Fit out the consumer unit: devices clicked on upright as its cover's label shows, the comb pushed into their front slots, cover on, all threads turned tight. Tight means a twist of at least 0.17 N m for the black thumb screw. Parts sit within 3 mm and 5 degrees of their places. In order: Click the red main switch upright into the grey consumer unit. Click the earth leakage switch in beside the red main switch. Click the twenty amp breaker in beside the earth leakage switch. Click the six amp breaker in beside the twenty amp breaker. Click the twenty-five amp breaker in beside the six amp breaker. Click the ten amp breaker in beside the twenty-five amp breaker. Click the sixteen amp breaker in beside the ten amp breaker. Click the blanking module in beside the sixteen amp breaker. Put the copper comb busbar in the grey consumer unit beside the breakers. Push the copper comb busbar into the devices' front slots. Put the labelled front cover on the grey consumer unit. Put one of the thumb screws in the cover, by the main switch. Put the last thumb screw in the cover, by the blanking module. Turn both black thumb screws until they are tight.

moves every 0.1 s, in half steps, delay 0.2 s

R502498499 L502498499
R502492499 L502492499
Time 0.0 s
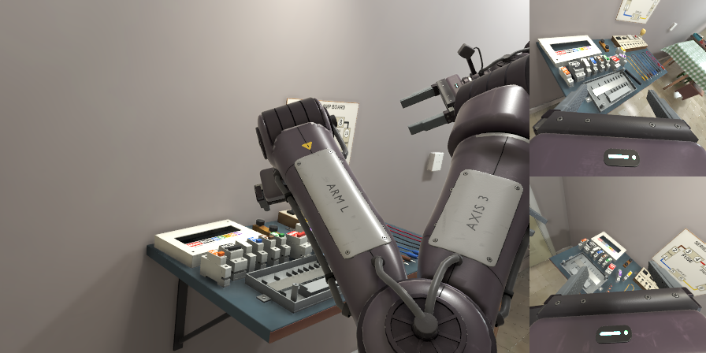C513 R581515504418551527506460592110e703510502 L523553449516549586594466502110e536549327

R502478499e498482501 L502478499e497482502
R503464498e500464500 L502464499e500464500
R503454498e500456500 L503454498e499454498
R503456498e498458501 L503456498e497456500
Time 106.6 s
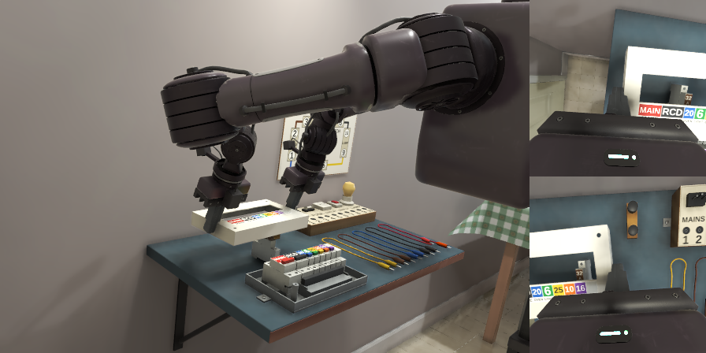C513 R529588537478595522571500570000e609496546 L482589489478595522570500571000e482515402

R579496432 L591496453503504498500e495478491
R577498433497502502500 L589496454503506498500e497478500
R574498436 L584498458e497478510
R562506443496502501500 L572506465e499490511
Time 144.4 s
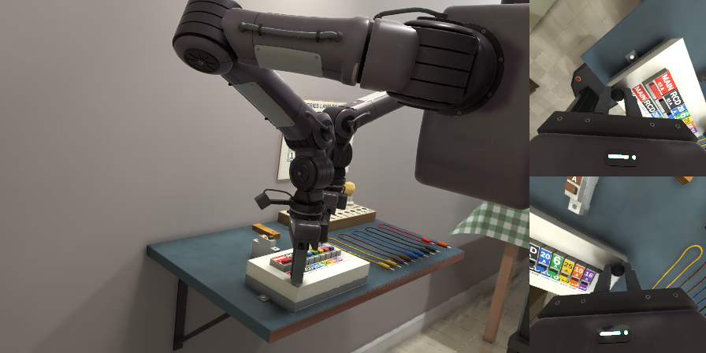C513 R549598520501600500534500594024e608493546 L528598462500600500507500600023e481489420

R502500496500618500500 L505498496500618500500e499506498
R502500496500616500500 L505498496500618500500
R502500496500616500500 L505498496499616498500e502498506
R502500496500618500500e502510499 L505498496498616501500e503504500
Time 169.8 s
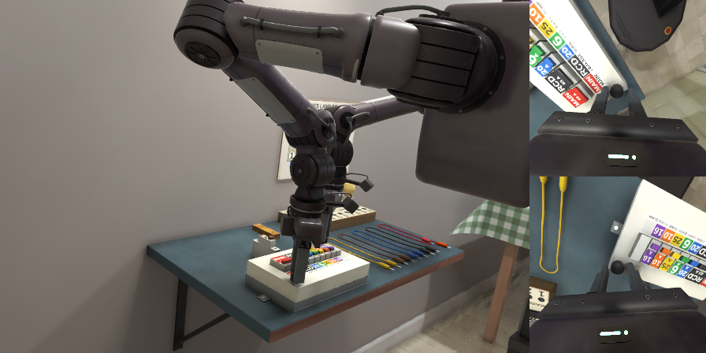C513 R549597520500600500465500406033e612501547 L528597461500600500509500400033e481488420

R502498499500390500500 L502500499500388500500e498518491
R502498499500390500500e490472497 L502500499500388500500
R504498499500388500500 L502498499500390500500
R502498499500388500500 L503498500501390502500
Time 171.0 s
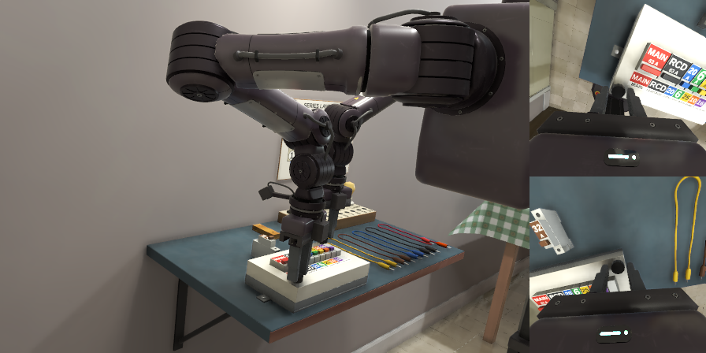C513 R549597520500600499577500564033e604483544 L528597461500600500541499591033e480500413

R503506500501444502484e497508500 L502506499500444500484
R503502500 L503502500501476502500
R502500499498496501500
R502498499 L503500498500500500500
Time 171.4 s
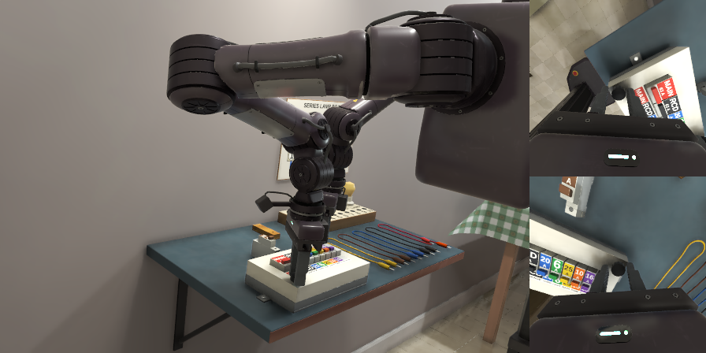C513 R549599520500600500526500597033e602482543 L528599461500600500480500598033e481504412

R503498498500500500500
hold
R503498498500514500500 L503498498500516500493
R503498498500542500493 L503498498500542500504
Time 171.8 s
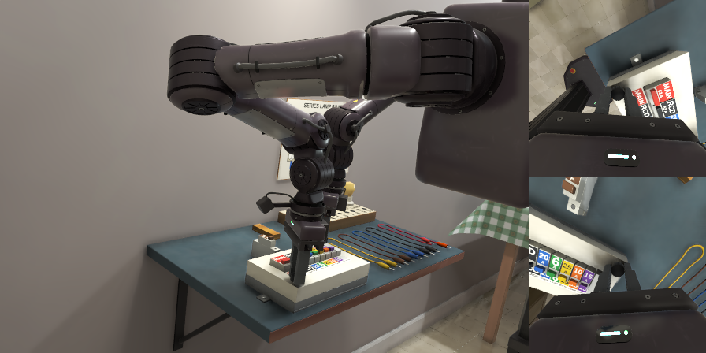C513 R549599520500600500524500597023e602482543 L528599462500600501477499597023e481504412

R503498498500572500504 L503498498500572500500
R503498498500594500500 L503498498500596500500e500484510
R502498496500608500500 L502498496500608500500
R502498496500612500500e509528505 L502498496498610501500e500482513
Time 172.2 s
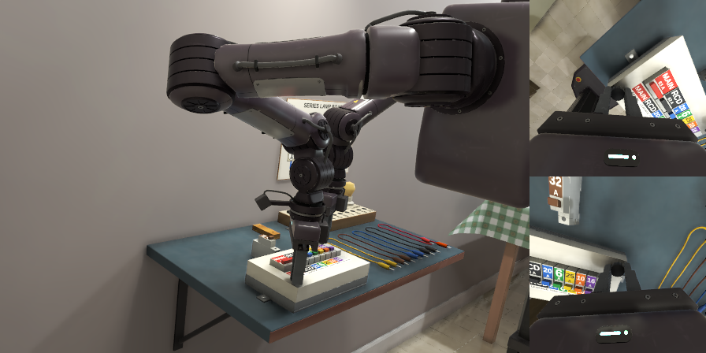C513 R549599520500600500551500586023e604485544 L528599462500600501507499600023e480503412

R502498496500610500500 L502498496498610501500
R502498496500612500500 L502498496498612501500e501478517
R502498496500612500500 L502498496498612501500
R502498496500612500500 L502498496498612501500
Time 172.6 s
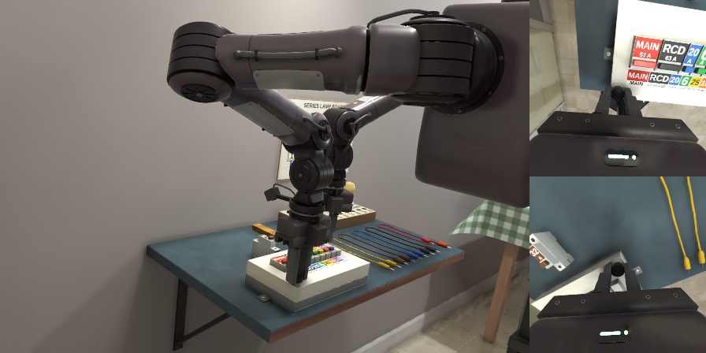C513 R549599520500600500598500521023e607491546 L528599462500600501578500563023e480499414

R502498496500612500500e506526501 L502498496498612501500
R502498496500612500500 L502498496498612501500e503476520
R502498496498612501500 L502498496500612500500
R502498496498612501500 L502498496500614500500
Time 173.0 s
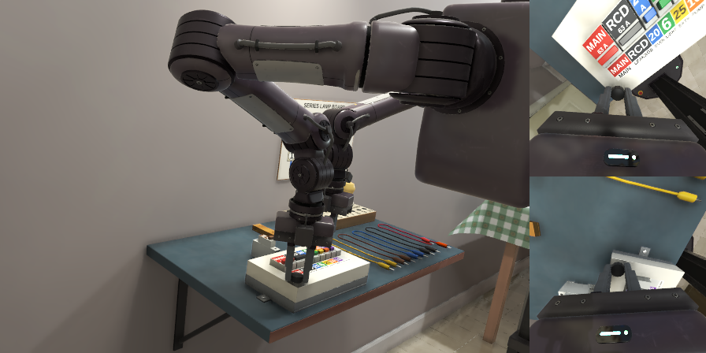C513 R549599520500600500581500441023e610497546 L528599462500600500599500484023e480495417

R502498496500612500500 L503498498500614500500
R503498498500614500500e498508497 L503498498500614500500e508476519
R503498498500614500500e496500498 L505498496500614500500
R503498498500614500500 L505498496500616500500
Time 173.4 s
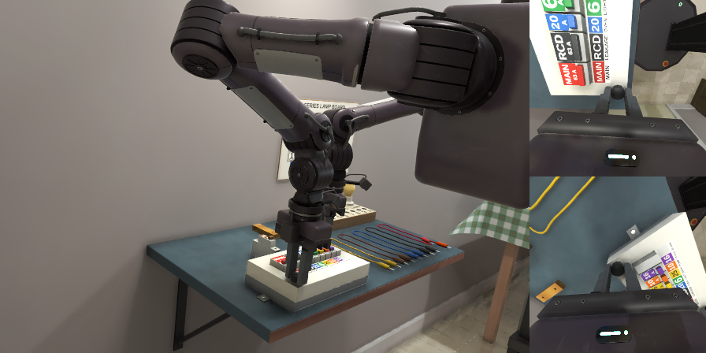C513 R548599520500600500511500401024e612503546 L528599461500600500554500416024e481490419

R502498496500604500500e503518498 L505498496500606500500
R500498497498586501500 L502498496498586501500
R500498497500560500500 L502498496498558501500
R502498499500528500500 L500498497500528500500
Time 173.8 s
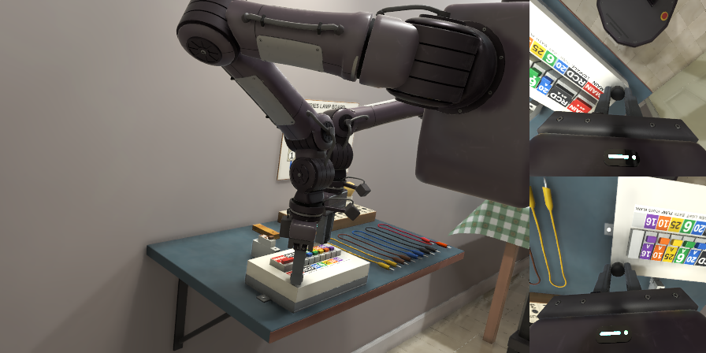C513 R549599520500600500435500424024e613505546 L528599462500600501476501403024e482485423

hold
hold
R502498499500502500511 L500498497500502500511
hold
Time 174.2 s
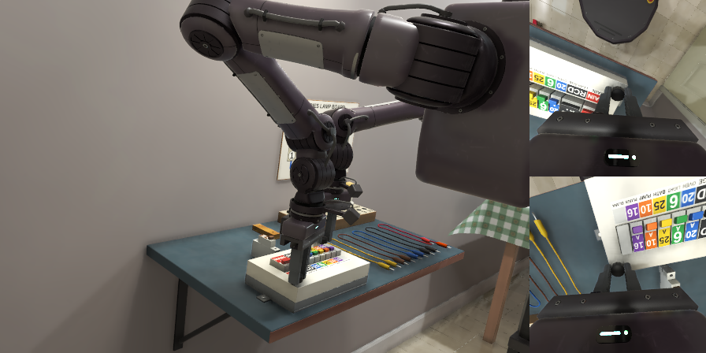C513 R549599520500600500418500443024e613507546 L528599462500600500452500412023e483484424

hold
hold
hold
hold
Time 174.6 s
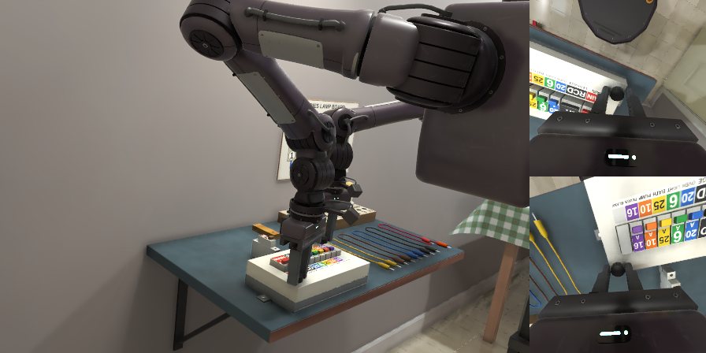C513 R549599520500600500418500443034e613507546 L528599461500600500451500413034e483484424

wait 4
L503500500
hold
hold
hold
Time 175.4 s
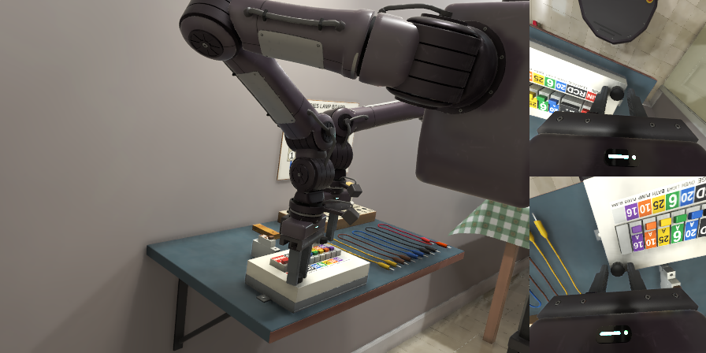C513 R549599520500600500417500444035e613507546 L528599461500600500451500413034e483484424

R502494499 L502492499
R502484499 L502482499
R504462502501498502500e498462507 L494460499501496502500
R509440508505492503500e504438512 L483436501504492502500
R521420519512484506500e522422515 L459418507511482504500
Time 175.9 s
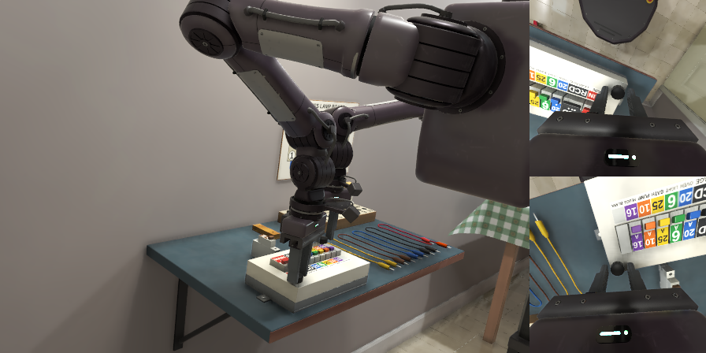C513 R549598520500600500418500443035e613506546 L528598462500600500451500413034e483483424

R531412529516474510516 L432412511519474508516
R538422541520464515500e571432515 L410424516524466511500
R543442547522460518500 L400444519526460513500e496508398
R539466543521464519500 L406470517521462514500
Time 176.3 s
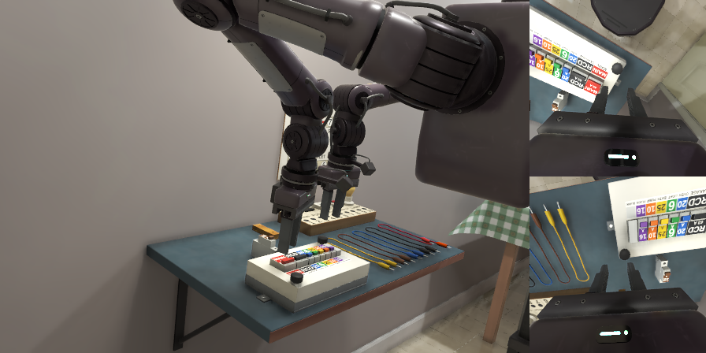C513 R552581524495600507425501434035e619491550 L519581463496600509462506408034e481473409

R530486535515470516500 L423488513517470512500
R519496523510482510500 L452496507510482510500
R512498511505492503500 L477498503505490506500
R505498503501496502500 L493500501
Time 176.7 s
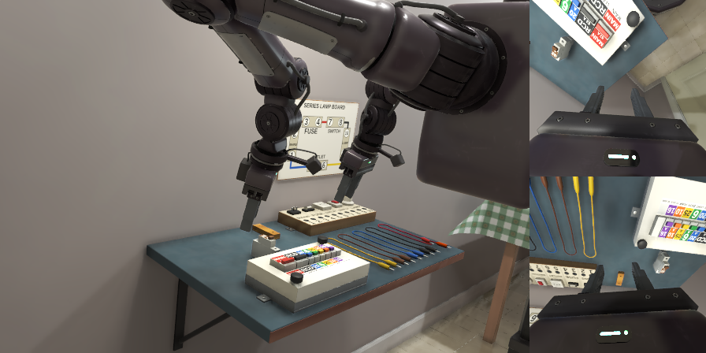C513 R560573533478596518445503416051e639485551 L499573467483596522487520403050e481475391

L499500498
hold
hold
hold
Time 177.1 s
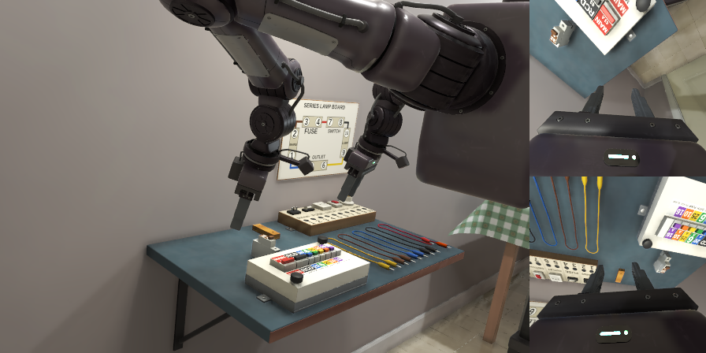C513 R562573535475595519449504414051e643485551 L496573467480595523491522403050e481476390

hold
hold
hold
hold
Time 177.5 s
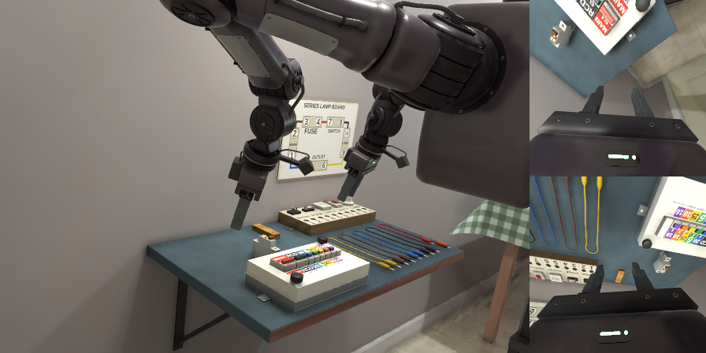C513 R562573535475595519449504414051e643485551 L496573467480595523491522403050e481476390

hold
hold
hold
hold
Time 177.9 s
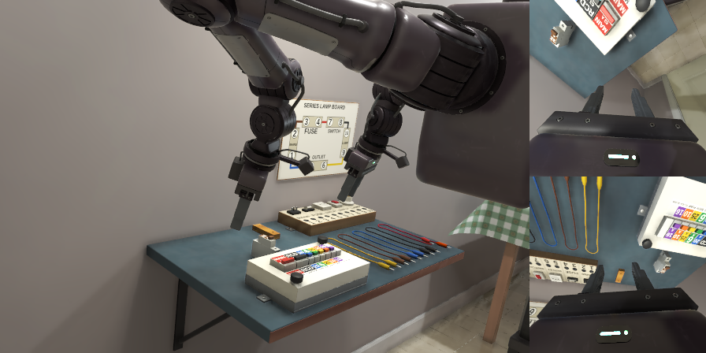C513 R562573535475595519449504414051e643485551 L496573467480595523491522403050e481476390

done
